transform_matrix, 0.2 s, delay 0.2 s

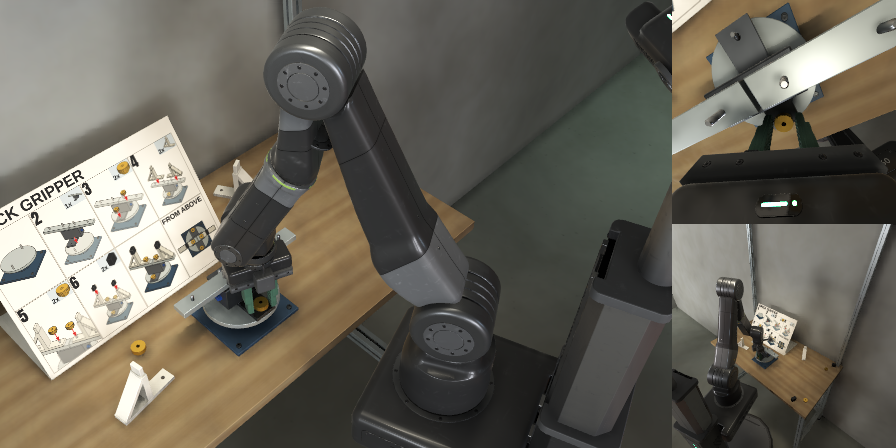R 408 -7 75, 0 0 -100, -64 -77 0, 31. Base. Camera -84 702 1131, 31 -63 -71, -90 -44 0
matrix: 0.766 -0.643 0.004 0.408 -0.643 -0.766 0.002 -0.007 0.001 -0.004 -1.000 0.075; gripper: 0.031
base: 0.000 0.000 0.000

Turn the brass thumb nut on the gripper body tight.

matrix: 0.918 -0.397 0.001 0.409 -0.397 -0.918 0.002 -0.007 0.000 -0.002 -1.000 0.075; gripper: 0.000
